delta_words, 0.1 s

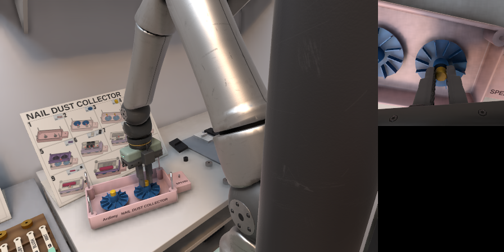R -152 436 624, 0 100 0, 76 0 65, 15. Base. Camera 492, -2 39 92, 100 5 0

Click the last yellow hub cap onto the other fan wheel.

R down 6 close 15 B500500500
